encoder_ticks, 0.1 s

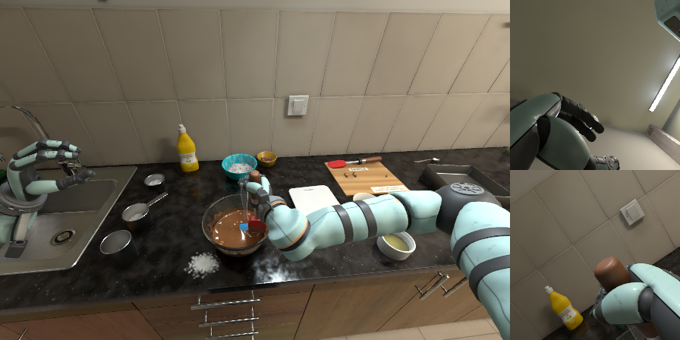R joints 74 48 -82 124 12 -82 -154, 504 -1 240, 51 85 -15, 86 -52 2, 0, tips 10 54 91, 18 36 62, 4 31 58. L joints 96 89 -120 104 -84 -112 -109, 407 254 374, 21 -98 5, 15 -2 -99, 30, tips 13 -18 104, 18 -61 106, 3 -60 105. Torso joints 329. Base. Head -6 33. Camera 107 -7 565, 80 -8 -59, -10 -100 1
2890,2600,1118,3456,2181,1118,293,0,10,54,91,18,36,62,4,31,58,3138,3065,686,3234,1095,775,805,30,13,-18,104,18,-61,106,3,-60,105,329,0,0,2048,1984,2426

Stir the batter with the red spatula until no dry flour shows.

2893,2602,1116,3458,2184,1118,288,0,14,78,70,17,33,55,4,32,56,3138,3065,685,3234,1095,776,805,30,13,-18,104,17,-61,106,3,-61,105,329,0,0,2048,1985,2426
